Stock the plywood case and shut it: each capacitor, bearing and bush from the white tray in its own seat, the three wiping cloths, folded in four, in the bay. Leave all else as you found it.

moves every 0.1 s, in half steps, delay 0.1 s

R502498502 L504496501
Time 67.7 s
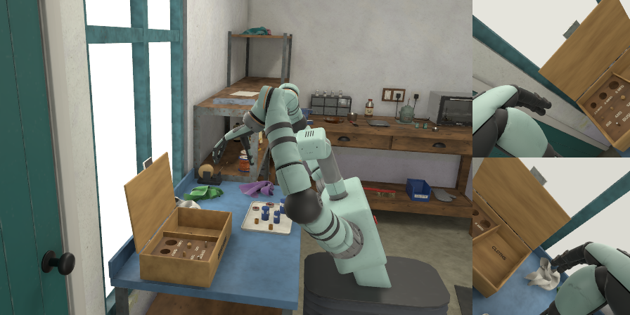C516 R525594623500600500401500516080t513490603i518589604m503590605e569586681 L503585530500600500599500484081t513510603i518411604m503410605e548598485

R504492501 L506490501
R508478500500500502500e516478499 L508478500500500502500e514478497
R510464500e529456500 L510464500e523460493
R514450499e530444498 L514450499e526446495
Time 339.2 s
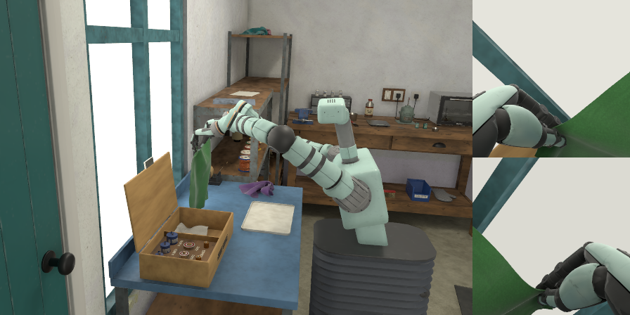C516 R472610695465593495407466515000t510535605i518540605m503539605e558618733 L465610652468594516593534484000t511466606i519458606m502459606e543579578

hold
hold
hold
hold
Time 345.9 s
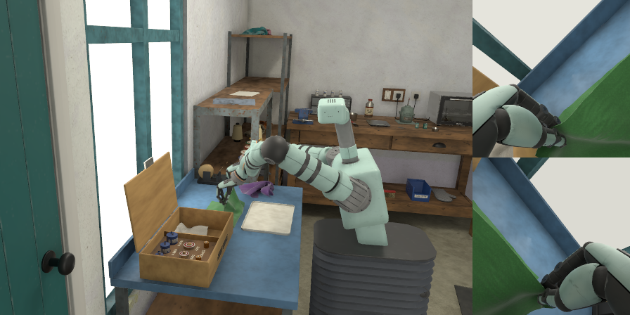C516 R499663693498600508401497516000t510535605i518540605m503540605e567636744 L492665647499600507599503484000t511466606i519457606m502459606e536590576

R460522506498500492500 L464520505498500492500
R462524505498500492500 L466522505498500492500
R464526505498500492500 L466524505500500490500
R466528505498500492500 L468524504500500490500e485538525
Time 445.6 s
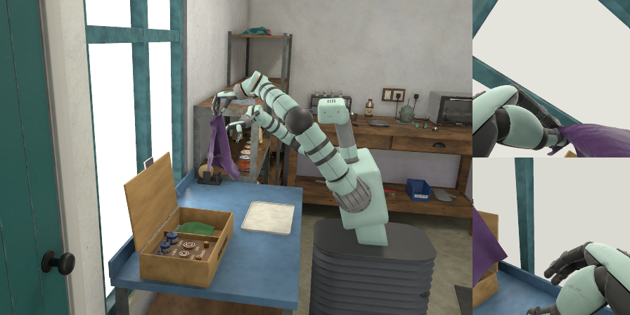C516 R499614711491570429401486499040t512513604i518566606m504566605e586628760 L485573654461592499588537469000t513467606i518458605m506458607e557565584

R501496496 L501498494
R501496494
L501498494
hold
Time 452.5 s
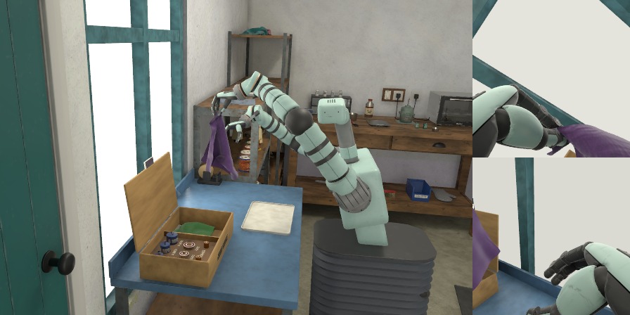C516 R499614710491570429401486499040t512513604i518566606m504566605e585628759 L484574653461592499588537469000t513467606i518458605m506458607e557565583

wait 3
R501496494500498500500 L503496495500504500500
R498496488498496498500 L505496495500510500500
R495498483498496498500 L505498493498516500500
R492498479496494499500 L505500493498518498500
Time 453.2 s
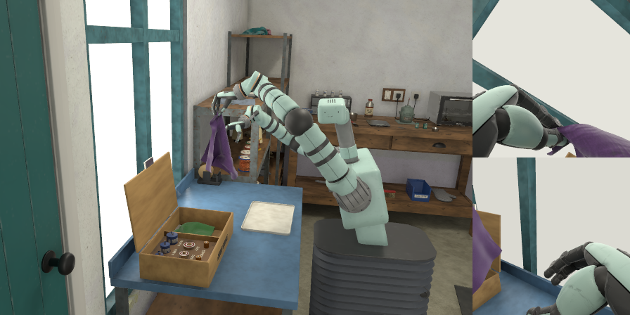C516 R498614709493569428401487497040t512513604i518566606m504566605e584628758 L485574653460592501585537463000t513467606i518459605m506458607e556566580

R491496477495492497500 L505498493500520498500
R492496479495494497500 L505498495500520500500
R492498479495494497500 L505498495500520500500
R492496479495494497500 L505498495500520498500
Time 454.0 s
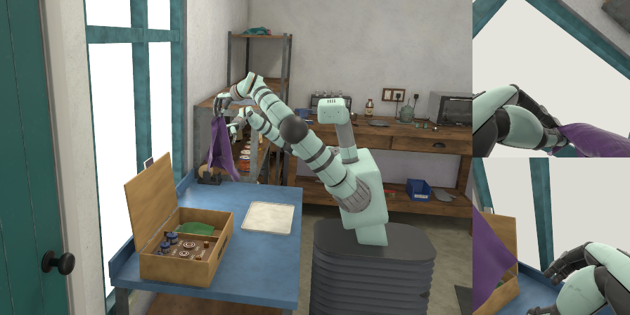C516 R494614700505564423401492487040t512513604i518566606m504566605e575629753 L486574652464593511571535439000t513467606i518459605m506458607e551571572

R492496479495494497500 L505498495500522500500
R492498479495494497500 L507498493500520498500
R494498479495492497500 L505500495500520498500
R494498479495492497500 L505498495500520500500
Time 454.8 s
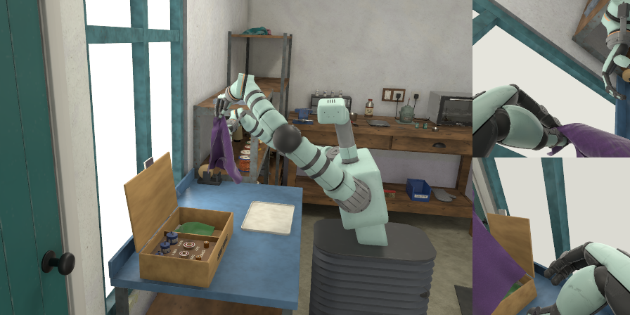C516 R490614692517558420403496477040t512513604i518566606m504566605e567629745 L487575651470593520549533419000t513467606i518459605m506458607e545577569

R494498479495492497500 L505500495500520500500
R494498479497492496500 L505498495500520498500
R492496479495494497500 L505498495500520498500
R492496481496494499500 L505498495500520498500
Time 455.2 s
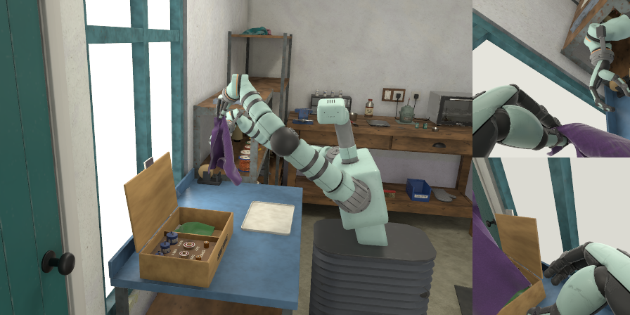C516 R488614687523555419404498472040t512513604i518566606m504566605e563629741 L488575650474594524536532413000t513467606i518459605m506458607e544579569

R492498481496494499500 L505498495498520500500
R494498479495494497500 L505500497498518500500
R494498481497494496500 L505500497500518498500
R495498485497494496500 L505498495500516498500
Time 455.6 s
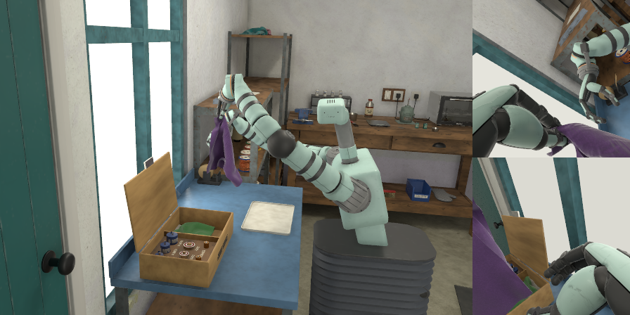C516 R486614683528552419406499467040t512513604i518566606m504566605e560629737 L489575650479594527523531408000t513467606i518459605m506458607e542582571

R498496488498496498500 L505498495500512500500
R500496490498498500500 L504498499500508500500e489514516
hold
R502498500
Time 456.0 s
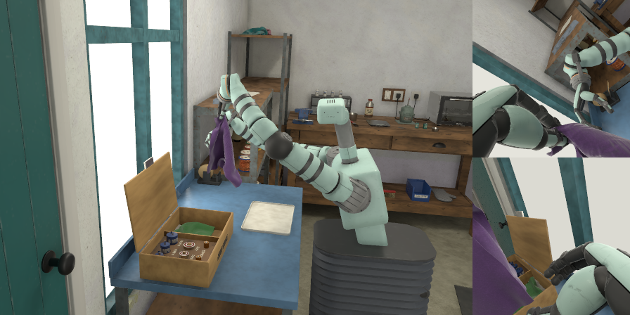C516 R485614682530550419406499465040t512513604i518566606m504566605e558628734 L489576650481594528517531407000t513467606i518459605m506458607e540583572

L504498497
hold
hold
hold
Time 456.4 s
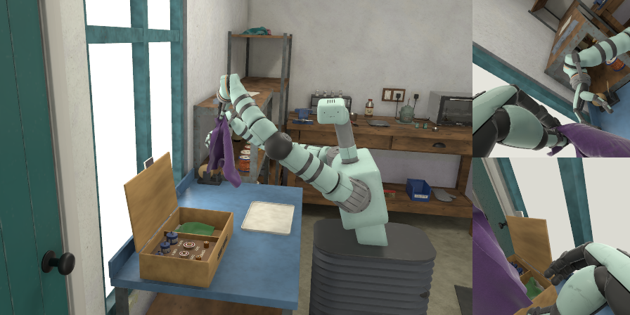C516 R485614682530550419406499465040t512513604i518566606m504566605e558628734 L489576649481594528518531407000t513467606i518459605m506458607e540583572

hold
R504496499
hold
hold
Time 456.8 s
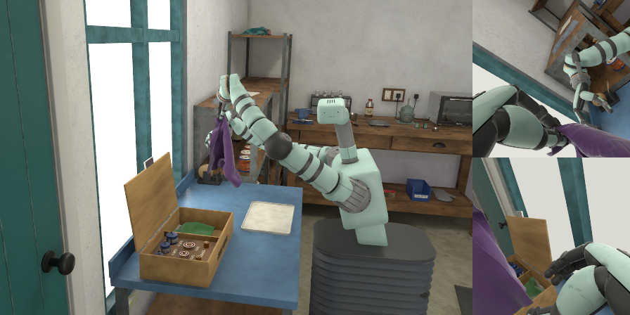C516 R485614682530550419406499465040t512513604i518566606m504566605e558628735 L489576649481594528518531407000t513467606i518459605m506458607e540583572

hold
hold
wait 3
R503500493
R499504486
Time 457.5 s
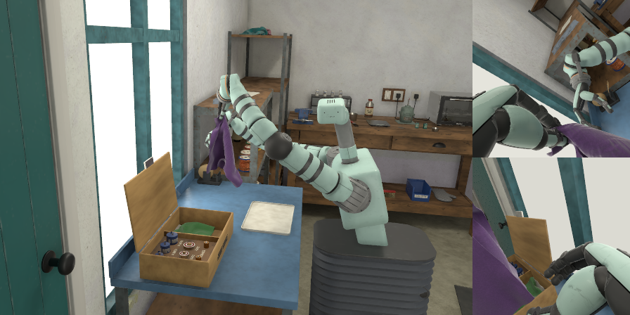C516 R485615682530550419406499465040t512513604i518566606m504566605e558629734 L489576649481594528518531407000t513467606i518459605m506458607e540583572

R496508478
R495512474
R497512472
R497512474
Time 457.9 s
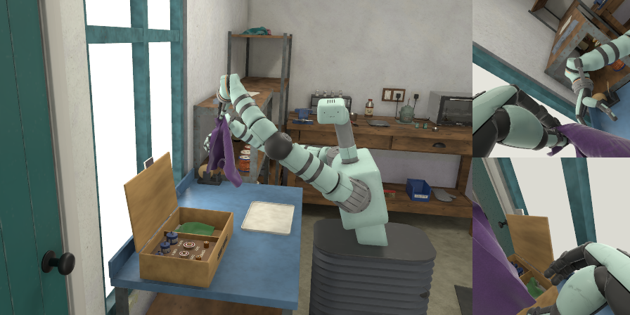C516 R484618677530550419406499465040t512513604i518566606m504566605e557630732 L489576649481594528518531407000t513467606i518459605m506458607e540583572

R498508480
R499504486
hold
hold
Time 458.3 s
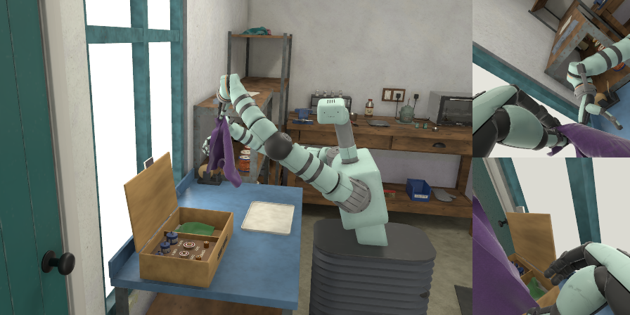C516 R483619674530550419406499465040t512513604i518566606m504566605e556631731 L489576649481594528518531407000t513467606i518459605m506458607e540583572

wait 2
R504498497
R506500491
R509506484
R512512477
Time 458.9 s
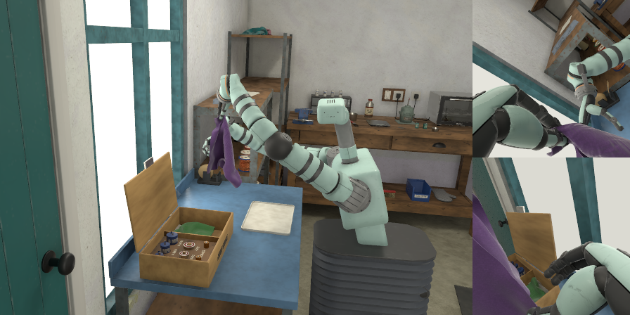C516 R483620672530550419406499465040t512513604i518566606m504566605e556632731 L489576649481594528518531407000t513467606i518459605m506458607e540583572

R513514471
R514514469
R515514471
R512510477
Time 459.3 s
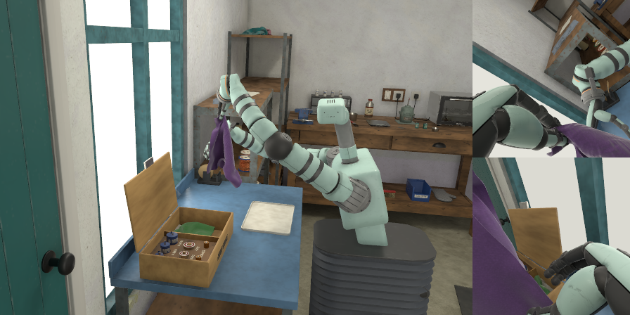C516 R485624666530550419406499465040t512513604i518566606m504566605e557636732 L489576649481594528518531407000t513467606i518459605m506458607e540583572

R509506484
hold
hold
hold
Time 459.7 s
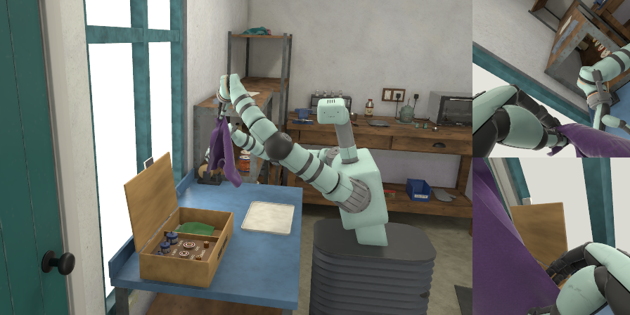C516 R487625664530550419406499465040t512513604i518566606m504566605e557637732 L489576649481594528518531407000t513467606i518459605m506458607e540583572

R500496502t501503500i500499500
R498494502t501507499i500496499m500498499
Rt500503500i500497500m500498500
Rt500504500i500495500m500495500
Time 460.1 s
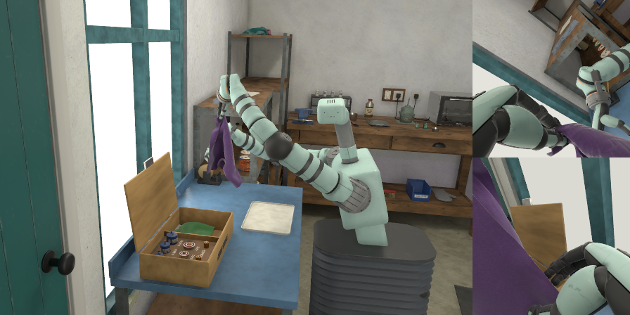C516 R486625664530550419406499465033t513518604i518563605m504564605e557637731 L489576649481594528518531407000t513467606i518459605m506458607e540583572

Rt500503500i500496500
Ri500495500m500495500
Rt500503500i500495500m500495500
Rt500503500i500495500m500495500
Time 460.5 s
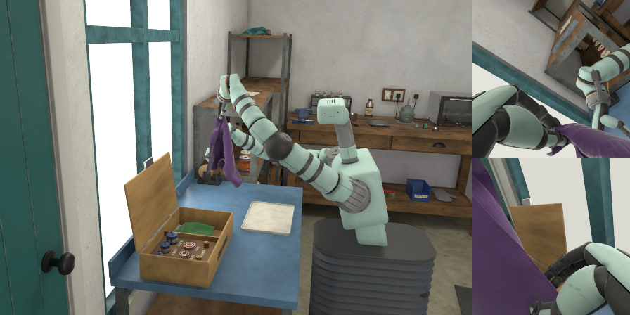C516 R486625664530550419406499465025t513520604i518558605m504559605e557637731 L489576649481594528518531407000t513467606i518459605m506458607e540583572

Rt500503500i500495500m500495500
Rt500503500i500495500m500495500
Rt500503500i500495500m500495500
Rt500503500i500495500m500495500
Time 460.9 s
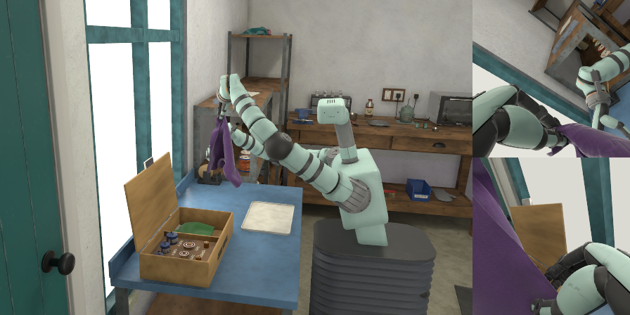C516 R486625664530550419406499465016t513523604i518552605m504553605e557637731 L489576649481594528518531407000t513467606i518459605m506458607e540583572

Rt500504500i500495500m500495500
Rt500504500i500495500m500495500
Rt500504500i500494500m500495500
Rt500504500i500494500m500495500
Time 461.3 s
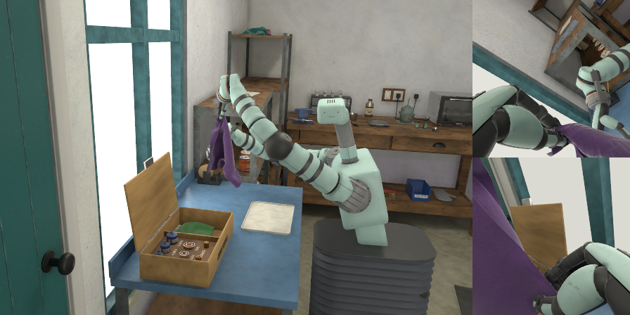C516 R486625664530550419406499465006t513528604i518546606m504547605e557637731 L489576649481594528518531407000t513467606i518459605m506458607e540583572

Rt500504500m500495500
Rt499504500
Rt499504500i500495498m500495500
Rt500505500m500494500
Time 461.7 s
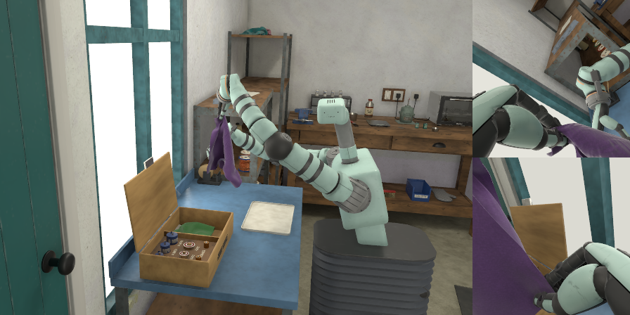C516 R486625664530550419406499465000t513530605i518543606m504543606e557637731 L489576649481594528518531407000t513467606i518459605m506458607e540583572

hold
Rt501510497i499494498m500496497
Rt501519493i498489495m500494495
Rt502524490i497485493m501493495
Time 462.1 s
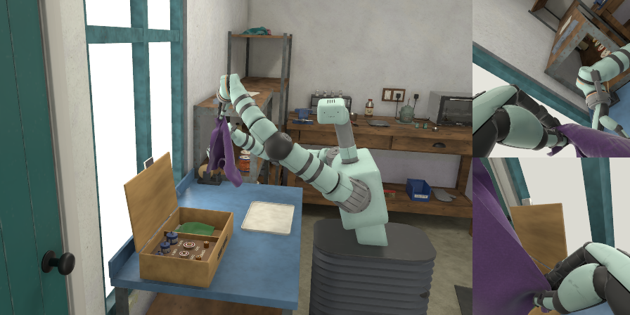C516 R486625664530550419406499465000t513532605i519541605m503540606e557637731 L489576649481594528518531407000t513467606i518459605m506458607e540583572

Rt502523490m501492496
hold
hold
Ri497485493
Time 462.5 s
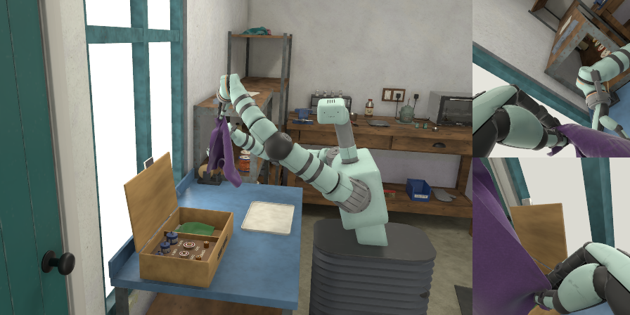C516 R486625664530550419406499465000t514532605i519540605m505540606e557637731 L489576649481594528518531407000t513467606i518459605m506458607e540583572

hold
hold
hold
hold
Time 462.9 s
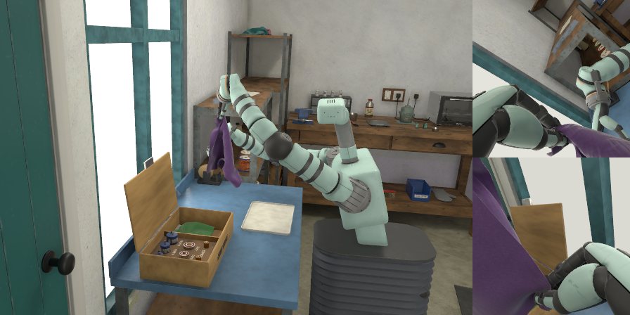C516 R486625664530550419406499465000t513532605i518540605m505540606e557637731 L489576649481594528518531407000t513467606i518459605m506458607e540583572

R504496501
R503496505504502501500 L502500498500496502500
R500496512507504503500 L499502496500492502500
R501496516509506504500 L497504495500488500500
R502496518511508504500 L495506495500486500500
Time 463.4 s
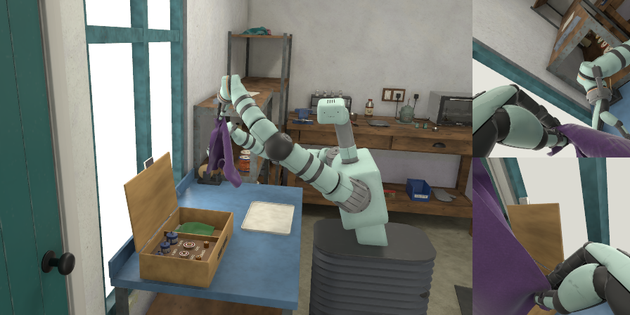C516 R486625667527554420405499468000t513532605i518540605m505540606e558636733 L488577649479594527523531408000t513467606i518459605m506458607e540583570

R500494520513508506500 L493506495500486500500
R498494523513508506500 L493508495500484500500
R499494525516510507500 L493510495500482502500
R499492525516510507500 L491510494500480502500
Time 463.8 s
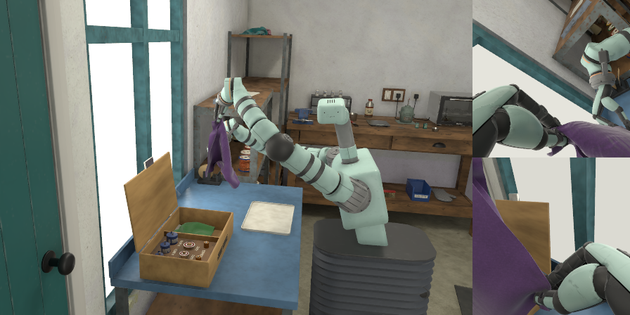C516 R485625672519563425403498474000t513532605i518540605m505540606e560633736 L485579648475594524534531411000t513467606i518459605m506458607e541583567

R499490527518512507500 L491512494500478500500
R498490529518512507500 L489516496500478500500
R498490529518512509500 L489518496500476502500
R498490529520512508500 L487518496500476502500
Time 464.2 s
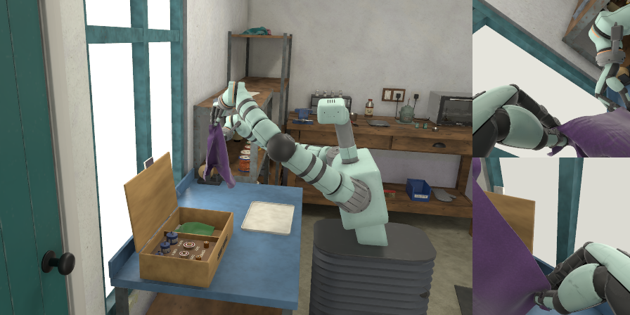C516 R483624679509573433402495482000t513532605i518540605m505539605e562629739 L482583647471594519548532418000t513467606i518459605m506458607e542583565

R498488529522514508500 L487518496500476500500
R498486529522514508500 L489520496500474500500
R497486527520514510500 L487522498500474502500
R497486527520514510500 L488524500502474502500
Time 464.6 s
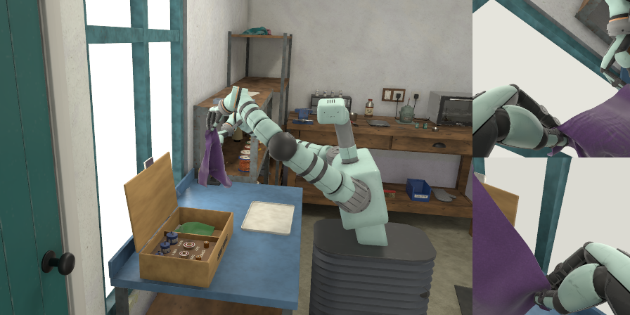C516 R481622686497583445401491492000t513532605i518540605m505539605e564624742 L479588646468594514563532429000t513467606i518458605m506458607e543581565

R497484525522514508500 L488524500500474500500
R497482525522514508500 L486524501500474500500e503492518
R496484523520514508500 L486526503500474502500
R496482521520512508500 L488524502500476502500
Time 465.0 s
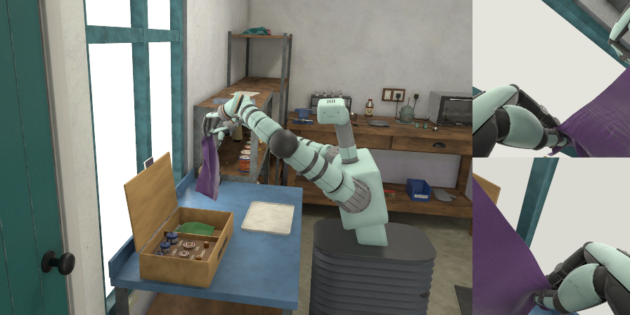C516 R480619692486590459401485500000t513532605i518540605m505539605e565620743 L475594647465593508576533443000t513467606i518459605m506458607e544579567

R496482521520512508500 L489526504500476500500
R498482519520514508500 L489526504500476500500
R497482517520512508500 L489524506500476502500
R497482515520512508500 L489522506500478502500
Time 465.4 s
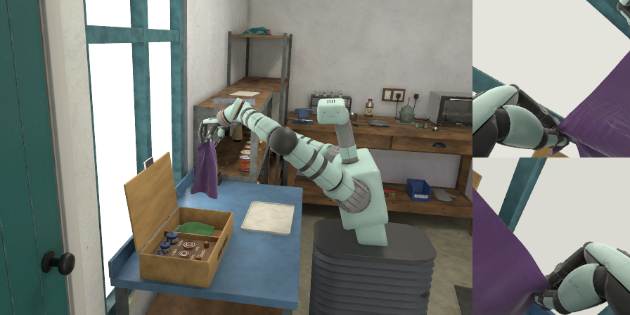C516 R478616697477594475403479507000t514532605i518540605m505539605e566616742 L472601648464593501584533458000t513467606i518459605m506458607e544579572

R496484513518512509500 L489522506500478500500
R496484511516510507500 L491522508500478500500
R496486509515510505500 L491522508500480502500
R497486507515510505500 L493520507500484502500
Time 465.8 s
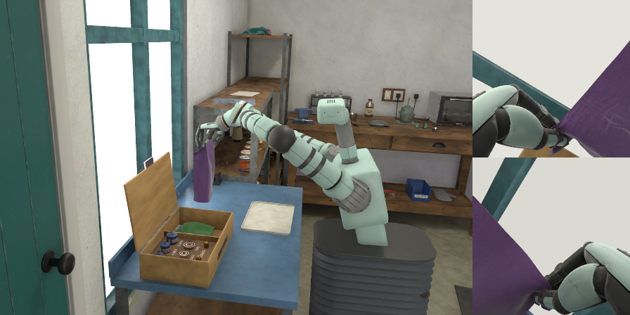C516 R476614701471595489405472512000t514532605i518540605m505539605e565613741 L469606650464593496590534472000t513467606i518459605m506458607e543579579

R499486506513508506500 L495516505500484500500
R499486506511508506500 L495514505500486500500
R499488504511508506500 L495512507500488502500
R498490502509506504500 L497510505500490502500
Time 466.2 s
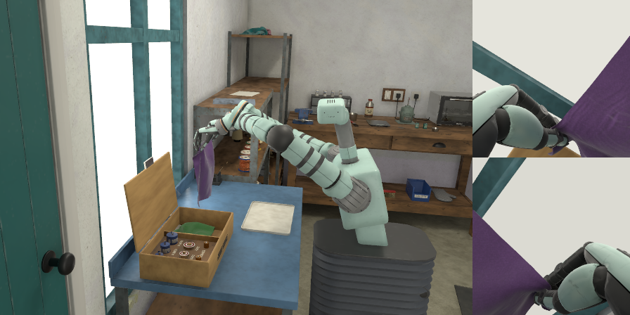C516 R475612703467594500407467515000t514532605i518540605m505539605e565611740 L467610652464593492592534482000t513467606i518459605m506458607e543580585

L500506500500494500500
hold
hold
hold
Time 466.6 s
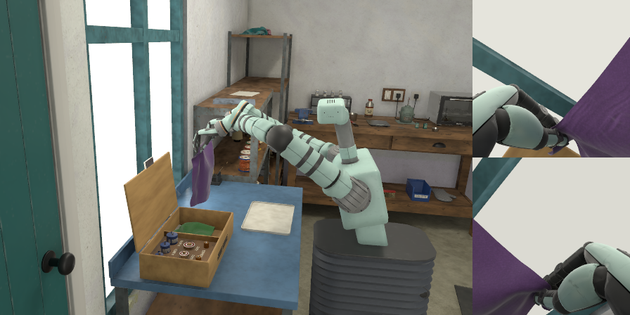C516 R475611703466594502407466515000t514532605i518540605m505539605e565611740 L467611652464593491593534484000t513467606i518459605m506458607e542581587

hold
L502496498
hold
hold
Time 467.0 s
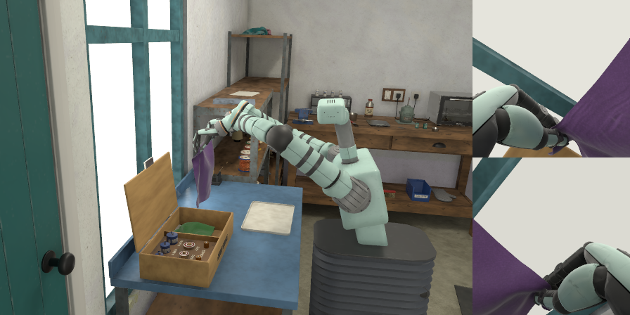C516 R475611703466594502407466515000t514532605i518540605m505539605e565611740 L467611652464593491593534484000t513467606i518459605m506458607e542581587

hold
hold
hold
hold
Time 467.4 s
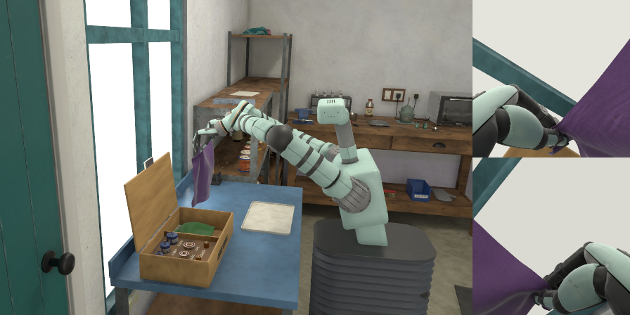C516 R475611703466594502407466515000t514532605i518540605m505539605e565611740 L467611652464593491593534484000t513467606i518459605m506458607e542581587

hold
hold
hold
hold
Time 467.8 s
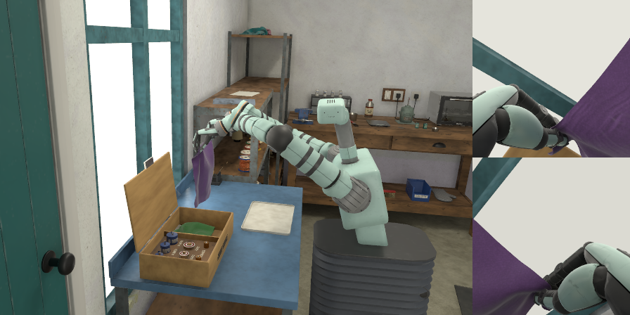C516 R475611703466594502407466515000t514532605i518540605m505539605e565611740 L467611652464593491593534484000t513467606i518459605m506458607e542581587

hold
hold
hold
hold
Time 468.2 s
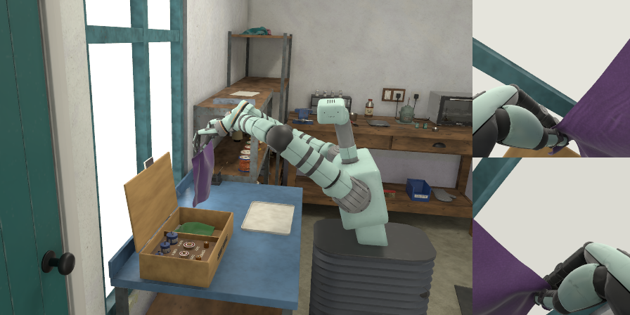C516 R475611703466594502407466515000t514532605i518540605m505539605e565611740 L467611652464593491593534484000t513467606i518459605m506458607e542581587

hold
hold
hold
hold
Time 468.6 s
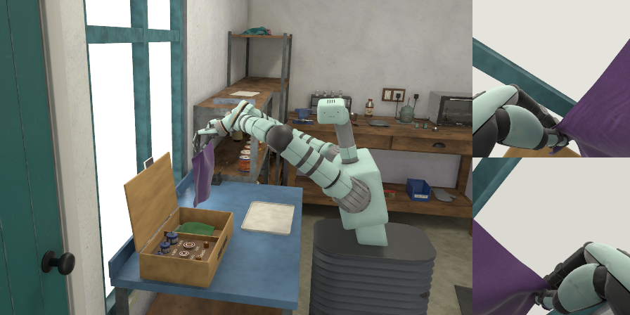C516 R475611703466594502407466515000t514532605i518540605m505539605e565611740 L467611652464593491593534484000t513467606i518459605m506458607e542581587

hold
R498506498502500500500 L500506498
R494518499504502499500 L494518499
R490528502506502499500 L487528498502500500500
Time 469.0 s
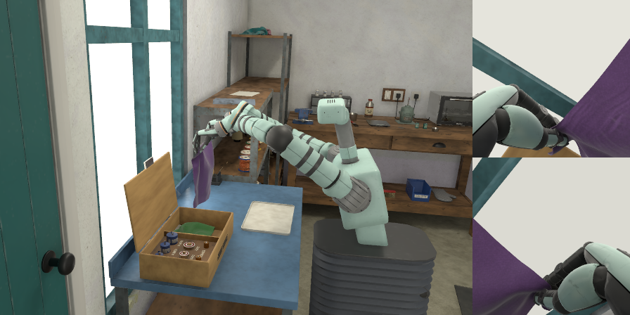C516 R474613703466594503407466515000t514532605i518540605m505539605e564612740 L466613652464593491593534484000t513467606i518459605m506458607e542582587

R488534500508502500500 L487536498e489518506
R492536500508502500500 L491538498
R498534498508502498500 L498534498
R507530496 L505532497
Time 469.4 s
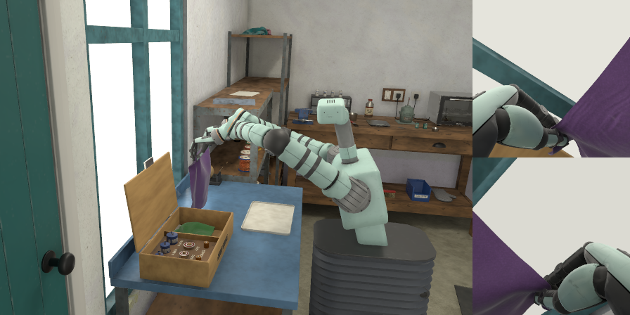C516 R472622704467594509407466515000t514532605i518540605m505539605e563616740 L463622652465593492593534484000t513467606i518459605m506458607e540584587

R518528497504502499500 L515530495
R527522495502502498500 L527522493
R535516493 L535516491502498498500
R541512492499500496500 L539512492501498496500
